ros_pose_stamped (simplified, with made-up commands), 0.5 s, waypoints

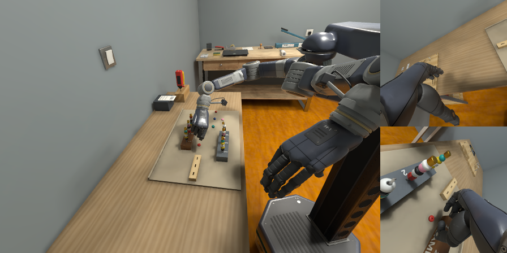R 554 -259 861, 28 -4 -96, 16 99 0, 12, tips 18 27 107, 17 66 108, 6 44 74, -10 41 66, -22 39 60. L 443 230 1087, 0 0 -100, -100 0 0, 96, tips 15 12 123, 21 -106 124, 4 -106 125, -13 -107 122, -28 -104 102. Base. Camera 669 457 1402, -9 -83 -55, -98 15 -8
right_pose: {position: {x: 0.5540, y: -0.2591, z: 0.8608}, orientation: {x: 0.078, y: 0.986, z: -0.010, w: 0.145}}
right_gripper: {position: 0.0124}
right_thumb: {thumb_x: 0.0176, thumb_y: 0.0274, thumb_z: 0.1068}
right_index: {index_x: 0.0173, index_y: 0.0662, index_z: 0.1082}
right_middle: {middle_x: 0.0060, middle_y: 0.0435, middle_z: 0.0740}
right_ring: {ring_x: -0.0097, ring_y: 0.0407, ring_z: 0.0657}
right_little: {little_x: -0.0215, little_y: 0.0393, little_z: 0.0595}
left_pose: {position: {x: 0.4426, y: 0.2296, z: 1.0874}, orientation: {x: 0.707, y: -0.707, z: -0.001, w: 0.000}}
left_gripper: {position: 0.0960}
left_thumb: {thumb_x: 0.0151, thumb_y: 0.0120, thumb_z: 0.1231}
left_index: {index_x: 0.0211, index_y: -0.1057, index_z: 0.1242}
left_middle: {middle_x: 0.0040, middle_y: -0.1062, middle_z: 0.1253}
left_ring: {ring_x: -0.0125, ring_y: -0.1069, ring_z: 0.1215}
left_little: {little_x: -0.0281, little_y: -0.1044, little_z: 0.1022}
base: {forward: 0.0000, left: 0.0000, turn_left: 0.000}

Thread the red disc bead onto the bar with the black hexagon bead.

right_pose: {position: {x: 0.5663, y: -0.2580, z: 0.8299}, orientation: {x: 0.093, y: 0.981, z: -0.014, w: 0.171}}
right_thumb: {thumb_x: 0.0176, thumb_y: 0.0270, thumb_z: 0.1071}
right_index: {index_x: 0.0176, index_y: 0.0657, index_z: 0.1079}
right_middle: {middle_x: 0.0060, middle_y: 0.0437, middle_z: 0.0743}
right_ring: {ring_x: -0.0097, ring_y: 0.0407, ring_z: 0.0654}
right_little: {little_x: -0.0211, little_y: 0.0394, little_z: 0.0590}
left_pose: {position: {x: 0.4424, y: 0.2293, z: 1.0878}, orientation: {x: 0.707, y: -0.707, z: -0.002, w: 0.001}}
